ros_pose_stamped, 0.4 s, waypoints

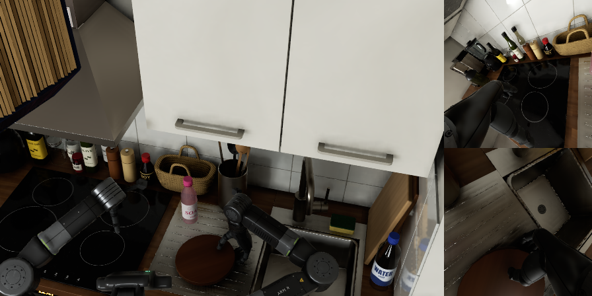R 347 -419 944, 29 52 -81, -39 -70 -59, 40, tips 15 19 124, 21 75 125, 4 74 125, -12 77 122, -26 81 108. L 496 -93 1144, 0 0 -100, -100 0 0, 96, tips 15 12 123, 21 -106 124, 4 -106 125, -13 -107 122, -28 -104 102. Camera -630 154 2363, 66 -37 -65, -49 -87 0
right_pose: {position: {x: 0.3467, y: -0.4193, z: 0.9438}, orientation: {x: -0.919, y: 0.240, z: -0.079, w: 0.301}}
right_gripper: {position: 0.0403}
right_thumb: {thumb_x: 0.0151, thumb_y: 0.0191, thumb_z: 0.1241}
right_index: {index_x: 0.0214, index_y: 0.0749, index_z: 0.1254}
right_middle: {middle_x: 0.0043, middle_y: 0.0739, middle_z: 0.1253}
right_ring: {ring_x: -0.0124, ring_y: 0.0768, ring_z: 0.1217}
right_little: {little_x: -0.0262, little_y: 0.0810, little_z: 0.1080}
left_pose: {position: {x: 0.4960, y: -0.0927, z: 1.1437}, orientation: {x: 0.707, y: -0.707, z: -0.001, w: 0.000}}
left_gripper: {position: 0.0960}
left_thumb: {thumb_x: 0.0150, thumb_y: 0.0120, thumb_z: 0.1231}
left_index: {index_x: 0.0211, index_y: -0.1056, index_z: 0.1242}
left_middle: {middle_x: 0.0040, middle_y: -0.1062, middle_z: 0.1253}
left_ring: {ring_x: -0.0126, ring_y: -0.1069, ring_z: 0.1215}
left_little: {little_x: -0.0282, little_y: -0.1044, little_z: 0.1022}

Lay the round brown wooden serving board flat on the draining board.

right_pose: {position: {x: 0.3387, y: -0.4314, z: 0.9445}, orientation: {x: -0.921, y: 0.241, z: -0.077, w: 0.296}}
right_thumb: {thumb_x: 0.0152, thumb_y: 0.0187, thumb_z: 0.1242}
right_index: {index_x: 0.0214, index_y: 0.0752, index_z: 0.1253}
right_middle: {middle_x: 0.0043, middle_y: 0.0739, middle_z: 0.1252}
right_ring: {ring_x: -0.0125, ring_y: 0.0749, ring_z: 0.1217}
right_little: {little_x: -0.0277, little_y: 0.0771, little_z: 0.1090}
left_pose: {position: {x: 0.4957, y: -0.0927, z: 1.1438}, orientation: {x: 0.707, y: -0.707, z: -0.001, w: 0.000}}
